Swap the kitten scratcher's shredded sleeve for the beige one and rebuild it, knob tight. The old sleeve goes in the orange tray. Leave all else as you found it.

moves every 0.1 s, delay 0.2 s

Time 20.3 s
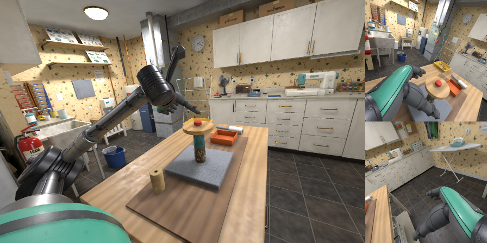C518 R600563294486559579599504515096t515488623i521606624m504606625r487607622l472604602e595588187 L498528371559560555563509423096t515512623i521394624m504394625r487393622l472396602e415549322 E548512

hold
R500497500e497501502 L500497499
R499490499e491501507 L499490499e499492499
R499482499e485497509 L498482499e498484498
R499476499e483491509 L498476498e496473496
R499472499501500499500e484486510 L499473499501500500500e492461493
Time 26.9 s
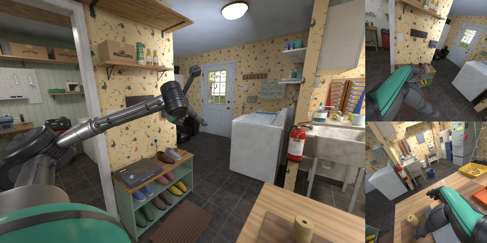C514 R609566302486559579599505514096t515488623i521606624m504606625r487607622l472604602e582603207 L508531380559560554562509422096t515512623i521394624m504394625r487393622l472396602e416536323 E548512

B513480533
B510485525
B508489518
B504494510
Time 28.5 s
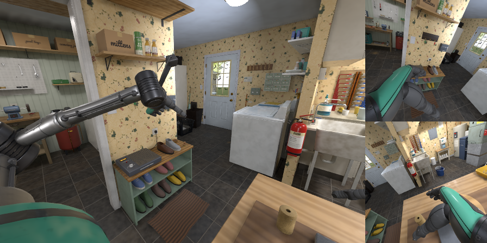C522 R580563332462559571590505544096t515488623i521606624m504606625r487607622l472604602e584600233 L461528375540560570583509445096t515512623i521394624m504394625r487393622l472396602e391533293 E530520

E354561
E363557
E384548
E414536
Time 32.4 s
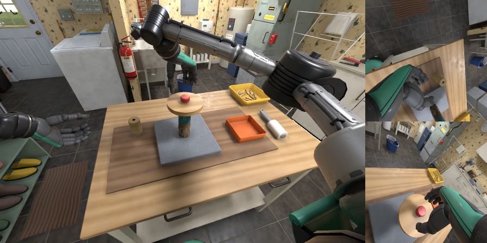C542 R496563369500600500561500580066t515507624i521588625m504588625r488588622l473590609e559534320 L423585340571521568534406494042t515482624i521425625m504424626r488424622l473422609e393583227 E481540

L552502512500508489500
L552500510501508489500
L550497509501507489500
L547497507500507490500
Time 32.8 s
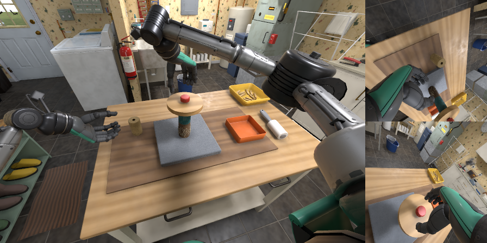C542 R496563369500600500561500580066t515507624i521588625m504588625r488588622l473590609e559534320 L443586345580509560518402491042t515482624i521425625m504424626r488424622l473422609e402588236 E481540

L538497505500506493500e513504513
L526498503500504495500
L513499501
hold
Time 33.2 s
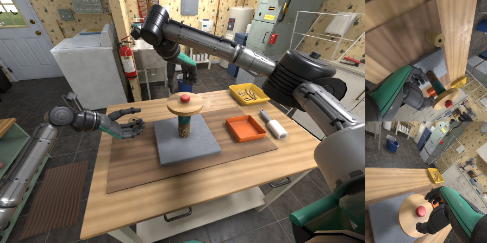C542 R496563368500600500561500580066t515507624i521588625m504588625r488588622l473590609e559534320 L461584348585498552504401489042t515482624i521425625m504424626r488424622l473422609e408590242 E481540

L500499500
hold
hold
hold
R506509501t500505500i500495500m500495500r500495500l500496500e508499499
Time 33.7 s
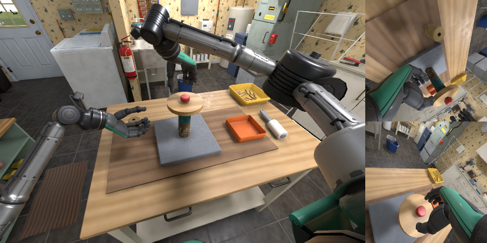C542 R496563368500600500561500580066t515507624i521588625m504588625r488588622l473590609e559534320 L463584348586497551503401489042t515482624i521425625m504424626r488424622l473422609e409590242 E481540

R511517501e514498498
R512522501t500505500i500495500m500495500r500495500l500496500e514499498
R510523501t500506500i500494500m500493500r500493500l500494500e511497498
R505522500t500511500i500489500m500489500r500489500l500489500
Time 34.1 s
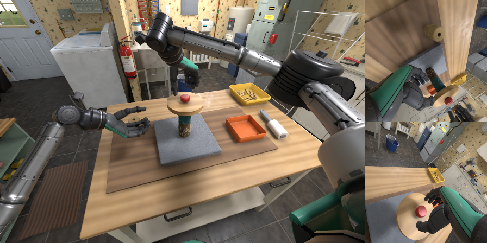C542 R500570369500600500561500580055t515512624i521582625m504582625r488583622l473585609e563533319 L463584348586497551503401489042t515482624i521425625m504424626r488424622l473422609e409590242 E481540

R501516500t500511500i500488500m500488500r500488500l500489500
R500511500500499500500t500510500i500493500m500495500r500495500l500490500
Rt500503500m500498500r500495500l500495500
Rt500498500r500496500l500497500
